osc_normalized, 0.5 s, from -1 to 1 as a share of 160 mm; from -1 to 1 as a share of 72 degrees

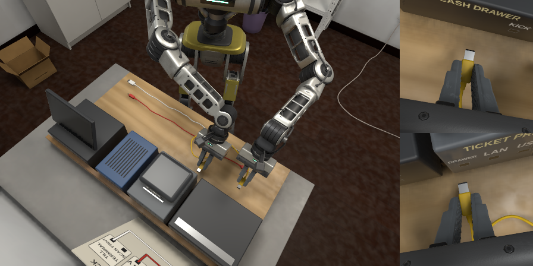R 585 31 57, 44 -23 -87, -45 -89 1, 14. L 630 172 79, 44 -23 -87, -46 -89 0, 14. Base. Camera 932 30 889, -49 -3 -87, -14 99 5

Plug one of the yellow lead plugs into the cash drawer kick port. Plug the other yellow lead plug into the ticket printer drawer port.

[0.070, -0.077, 0.001, 0.000, 0.000, 0.000, 1.00, 0.000, 0.000, 0.000, 0.000, 0.000, 0.000, 1.00, 0.000, 0.000, 0.000]
